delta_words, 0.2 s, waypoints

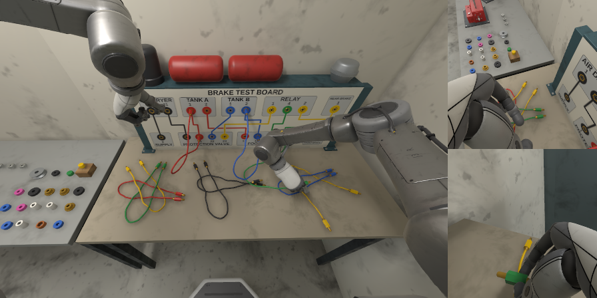R 327 627 377, 62 76 18, 27 0 -96, 1, tips 18 39 121, 19 63 123, 7 48 68, -12 46 60. L -206 302 415, 35 83 44, 92 -39 1, 10, tips 17 -32 123, 18 -70 124, 7 -47 80, -11 -43 71. Base. Head -1 47. Camera 703, 0 74 68, 100 0 0

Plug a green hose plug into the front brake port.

R right 10 up 26 away 6 tipaway 1 ccw 9 tipleft 1 close 1t501519492i504481489m500499501r500500500 L left 1 open 1t500501500i500500500m500500500r500500500
